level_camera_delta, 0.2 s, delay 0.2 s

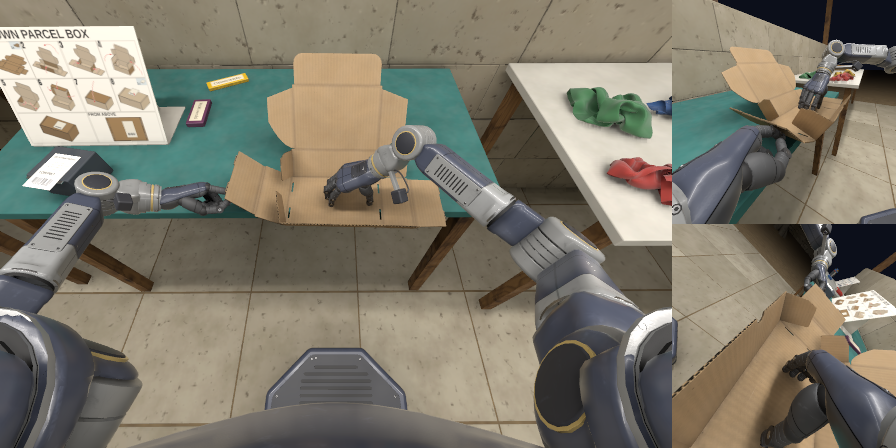R 38 571 427, -1 99 11, -100 -1 2, 85, tips 15 -4 125, 21 97 126, 4 97 125, -13 98 122, -28 97 106. L -270 548 361, 60 76 -25, -60 22 -77, 0, tips 33 -78 95, 29 -108 122, 5 -40 64, -10 -37 58, -22 -37 55. Base. Head 0 58. Camera 1367, 0 85 53, 100 0 0

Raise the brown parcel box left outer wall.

R500512500500500498484t501511501i500497500m500497500r500500500l500501500 L513490526522524500500t500500500i500498499m500500500r500500500l500500500 E499500
